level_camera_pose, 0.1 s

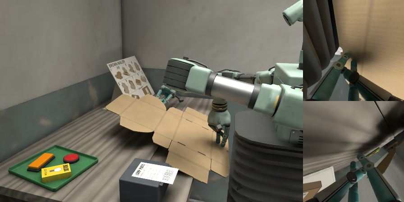R 40 415 1277, -51 61 -60, -10 -74 -67, 30, tips 0 33 130, 13 12 155, -15 8 155. L 284 464 957, 8 99 11, -96 11 -26, 29, tips 0 -34 130, 12 -12 155, -15 -7 155. Base. Camera 1286, 0 29 96, 100 0 0
R510604569449561440490426433030t500500500i500500500m500500500 L571616489508599511404511474029t500500500i500500500m500500500 B500500500

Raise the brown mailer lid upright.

Rt500501500 L571617489508599511404511474030t500501500i500499499
